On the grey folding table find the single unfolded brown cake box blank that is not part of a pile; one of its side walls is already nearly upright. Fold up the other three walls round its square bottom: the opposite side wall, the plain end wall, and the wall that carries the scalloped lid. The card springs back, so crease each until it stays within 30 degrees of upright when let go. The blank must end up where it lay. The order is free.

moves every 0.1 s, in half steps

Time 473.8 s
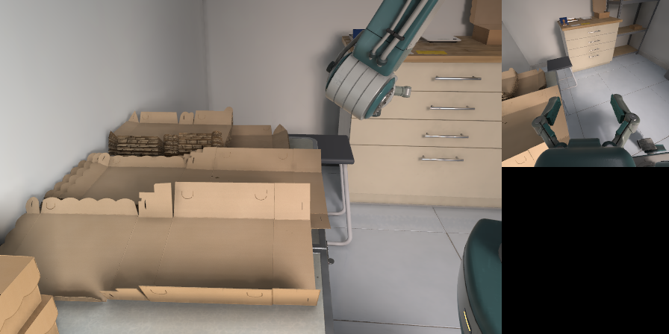C525 R553547429541526587591501458070

R503498501
B502496500
B507487500
R502498504 B513475500
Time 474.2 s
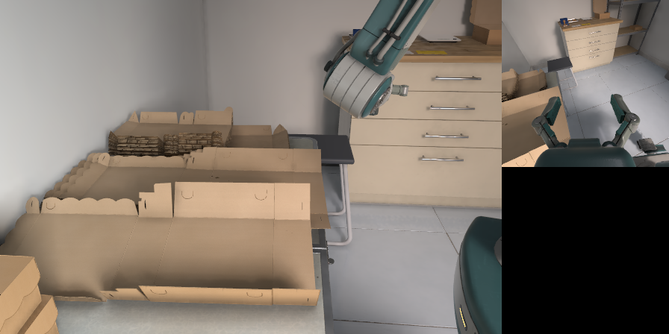C525 R553547432541526588591501458070

B518464500
B523455500
B526449500
B528447500
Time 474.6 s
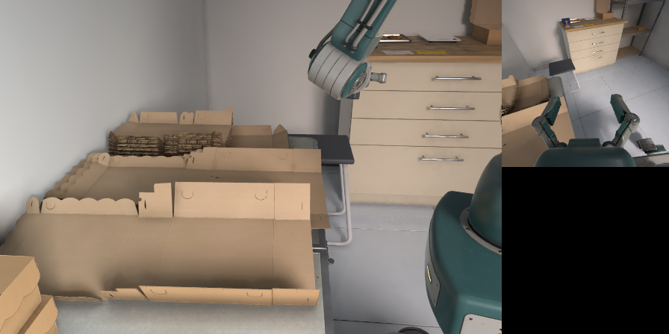C525 R551547453541526587591501458070

B527448500
B525453500
B521460500
B517468500
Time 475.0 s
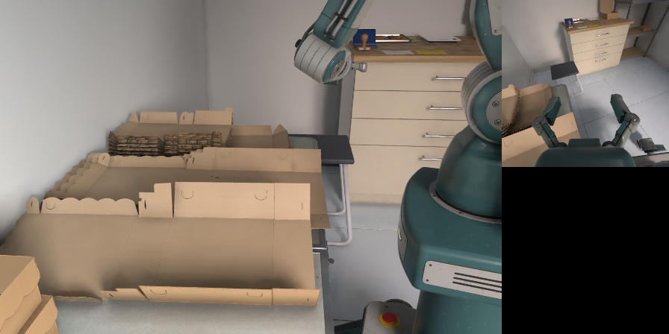C525 R547547479541527587591501458070

B512478500
B505490500
hold
hold
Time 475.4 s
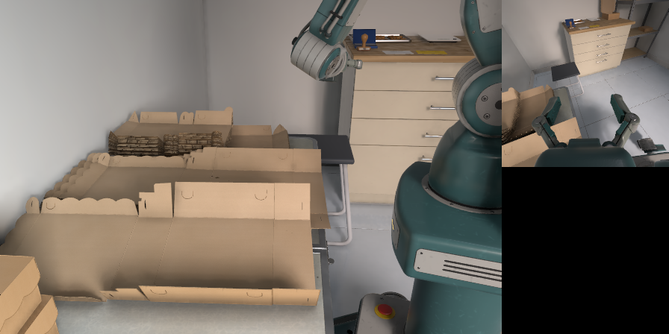C525 R547547483541526587591501458070

hold
hold
hold
hold
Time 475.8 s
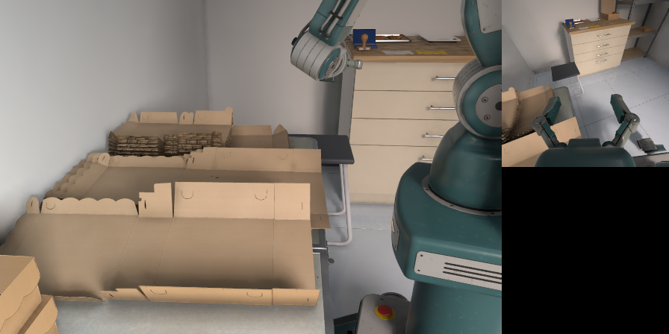C525 R547547483541526587591501458070

hold
hold
hold
R498502496495504504465
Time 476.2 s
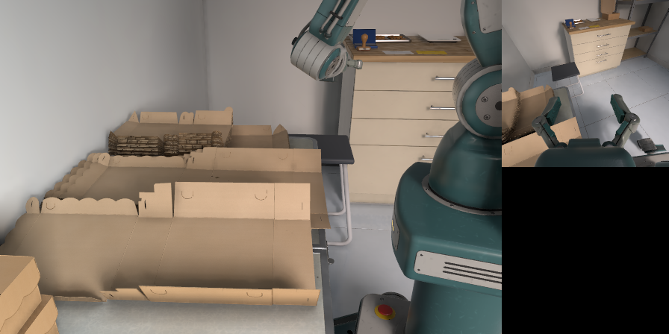C525 R547547483541527587590501457070

R493508490489512509500
R485516482480522518500
R479526474470530527500
R475532470464536532500
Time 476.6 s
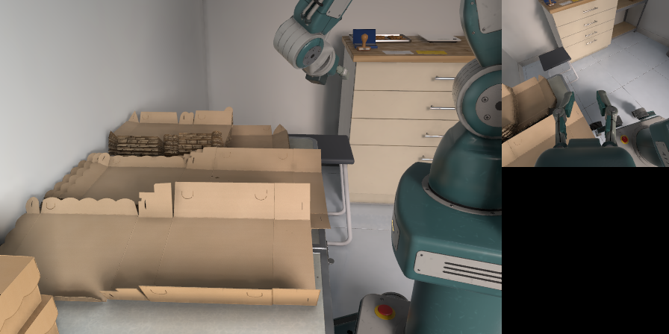C525 R543552478550548572580506441035

R472534467461540535500
R471534465459542536500
R470534463459542536500
R470534463459544536500
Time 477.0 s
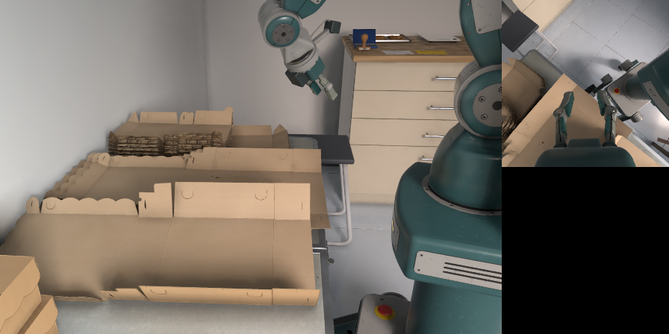C525 R536560470549579536556503417035

R470534463459544536500
R468534464459542536500
R468534464458542537500
R470534463458542537500
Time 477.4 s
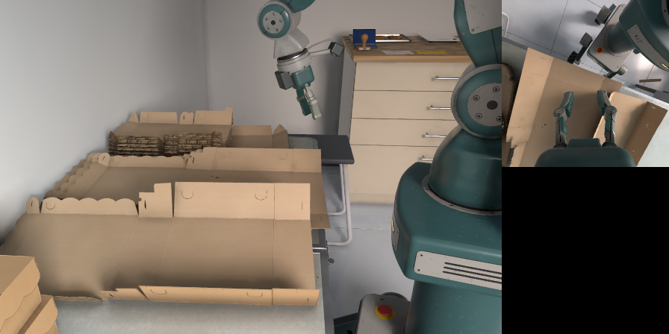C525 R529567463534594500532489406035

R468532464460542538500
R468530464460542538500
R468530464458542537500
R468532464459542536500
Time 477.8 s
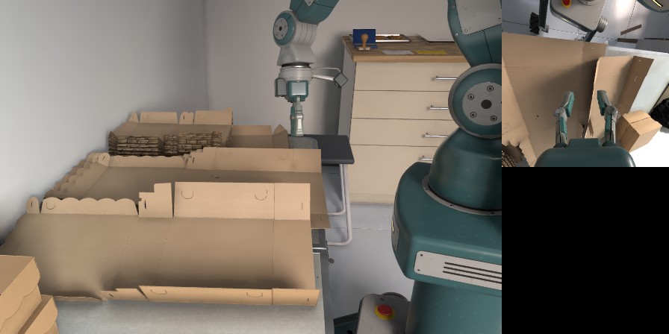C525 R520575454497592462505462408035

R470532463461540535500
R477534464469534529500
R483534468477524522500
R493528475487512510500
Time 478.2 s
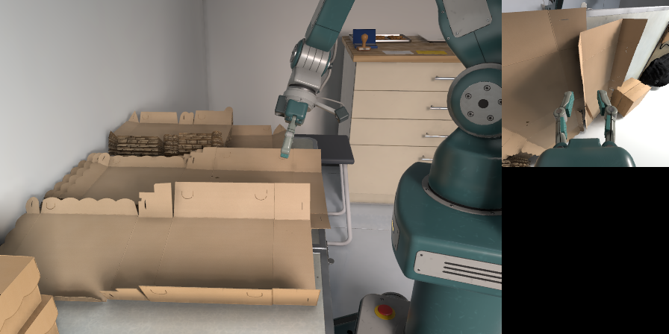C525 R514583447470580448495444417035

R501520482
R504510489
R505502496
hold
hold
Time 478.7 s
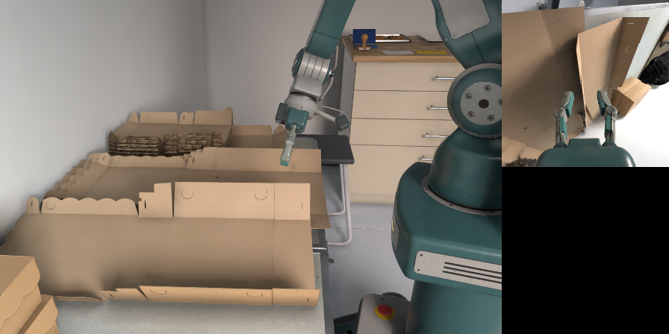C525 R514586445470579447494443418035

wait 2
R504494498
hold
R503496501
hold
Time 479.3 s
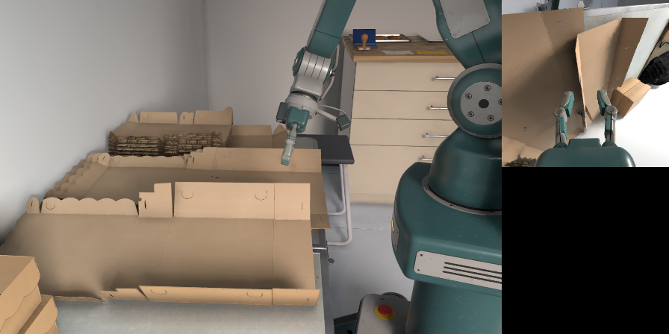C525 R515585445470579447494443418035

hold
R502508495
R503520492501500502500
R502536486
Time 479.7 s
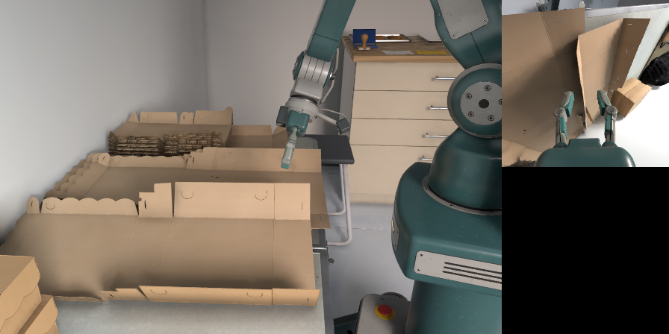C525 R515588444469579447495443418035

R500548480
R499550474
R503544472
R503530479
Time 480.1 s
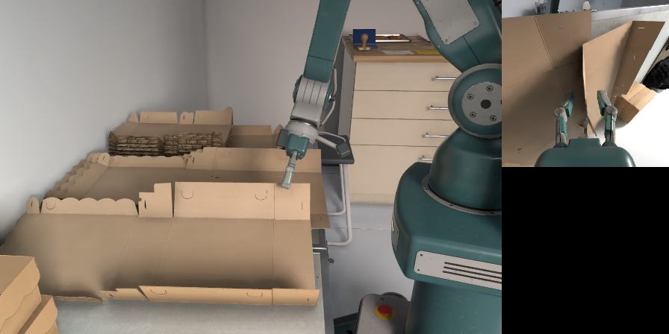C525 R514598440469579447495444418035

R500516487
R499506494
hold
hold
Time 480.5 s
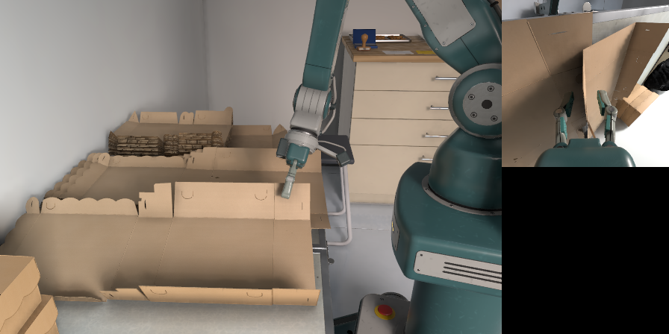C525 R514602437469579448495444418035

R503496501500500500465
hold
hold
hold
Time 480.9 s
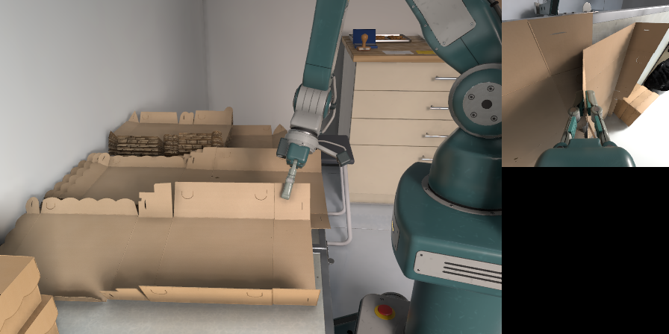C525 R514602437469579448495444418003

hold
hold
hold
R501498502494500501500
R502500504487500500500
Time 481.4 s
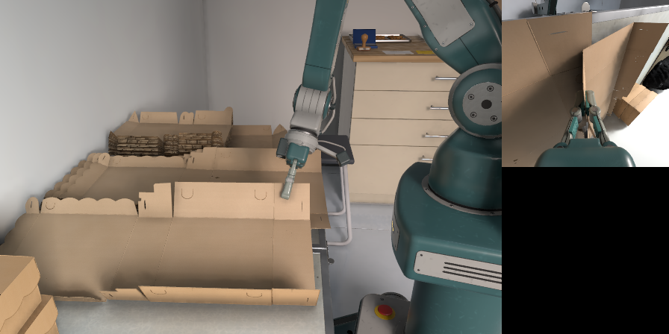C525 R514602438469578445495441419000

R502504508475502498500
R501508511468502497500
R501508513465504496500
R502508510464504494500
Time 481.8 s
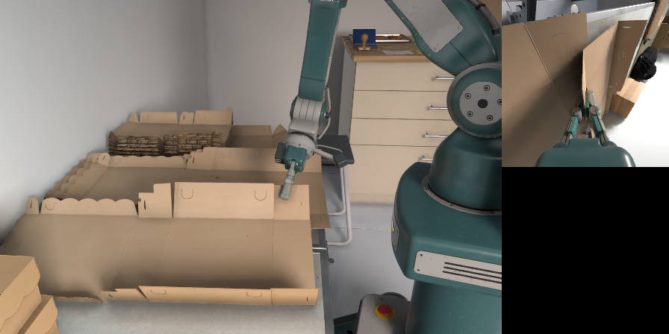C525 R514604440470563429491424436000

R502508508464506492500
R502508508466506489500
R501506506470508483500
R500504504472510478500
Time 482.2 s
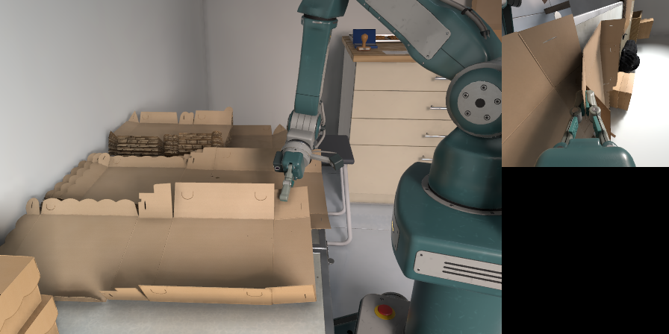C525 R514606442472547416479412458000

R499502503478512475500
R499500503483512473500
R498498501488512468500
R498498501489512466500
